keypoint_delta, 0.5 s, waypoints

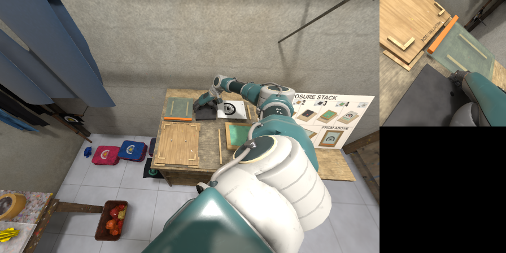R 104 700 568, 21 98 -1, -98 21 6, 96, tips 15 -20 117, 21 119 116, 4 118 118, -12 118 115, -27 108 100. Base. Head -41 57. Camera 734, 0 84 54, 100 0 0

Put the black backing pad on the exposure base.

R499480499502499500502500501t500508503i500494503m500496502r500499500l499502499 B500500500
